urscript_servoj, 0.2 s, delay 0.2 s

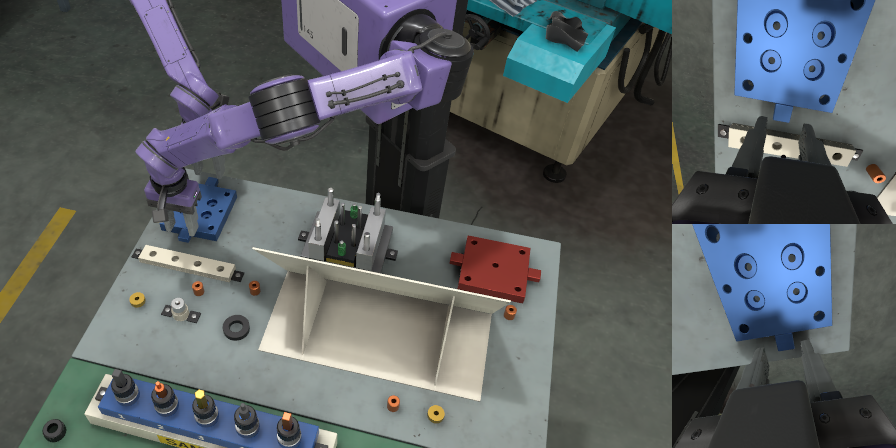R joints 105 31 43 121 -83 -59 62, 364 -123 882, 0 0 -100, 66 -75 0, 40. L joints 100 -1 46 78 -51 -59 -57, 489 -13 882, 0 0 -100, -66 76 0, 40. Torso joints 848. Base. Camera 757 919 1975, -37 -53 -77, -82 58 0
servoj([1.8309, 0.5324, 0.7565, 2.1054, -1.4514, -1.0253, 1.0881]) # right
rq_move(145) # right
servoj([1.7435, -0.0092, 0.8110, 1.3673, -0.8839, -1.0343, -0.9914]) # left
rq_move(147) # left
set_torso([0.848])
set_base([0.000, 0.000, 0.0000])

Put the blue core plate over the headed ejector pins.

servoj([1.7737, 0.5218, 0.7301, 2.0736, -1.5371, -0.9777, 1.1104]) # right
servoj([1.6825, -0.0517, 0.7866, 1.2995, -0.9048, -1.0100, -0.9995]) # left
set_base([0.000, 0.000, -0.0003])
